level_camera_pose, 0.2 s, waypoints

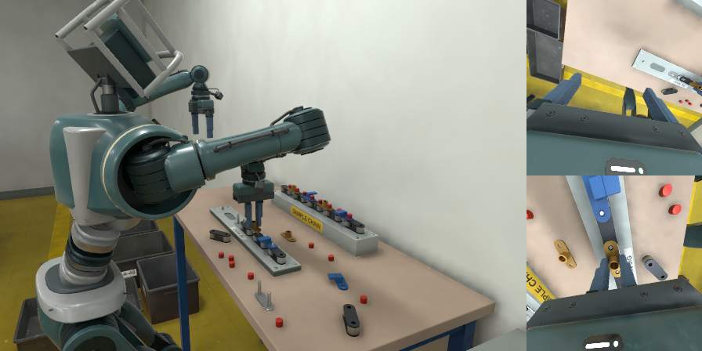R -28 404 1032, 0 100 0, -90 0 -43, 19. L -224 187 1381, 0 100 0, 56 0 -83, 110. Base. Camera 1316, 0 25 97, 100 0 0
R493601508500600500410500457019 L444547595500600500556500417110 B500500500

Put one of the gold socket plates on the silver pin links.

R493602508500600500410500457000
